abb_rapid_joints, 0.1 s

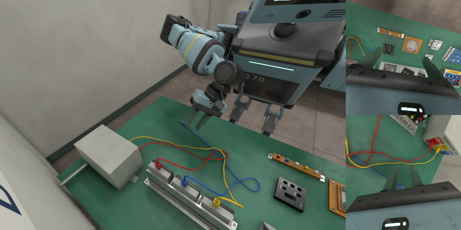R joints 148 23 -110 102 -97 88 36, 572 -142 129, 39 -32 -86, 54 -68 49, 34. L joints 11 136 43 104 133 -90 40, 443 289 286, 0 0 -100, 0 100 0, 110. Torso joints 314. Base. Camera 936 49 536, -60 -46 -66, -58 81 -4
T_ROB_R: MoveAbsJ [147.9,22.7,-110.1,101.5,-97.2,88.5,36.0], vmax, fine, tool0;
T_ROB_R: g_MoveTo 33.7;
T_ROB_L: MoveAbsJ [11.5,135.7,42.7,104.2,133.3,-90.0,40.0], vmax, fine, tool0;
T_ROB_L: g_MoveTo 110.0;
Set_torso [313.8];
Set_base [0.0,0.0,0.0];

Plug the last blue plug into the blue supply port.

T_ROB_R: MoveAbsJ [147.2,24.1,-110.8,100.7,-87.8,93.3,22.2], vmax, fine, tool0;
T_ROB_L: MoveAbsJ [11.6,135.7,42.7,104.2,133.4,-90.0,40.0], vmax, fine, tool0;
Set_base [0.1,0.0,0.0];
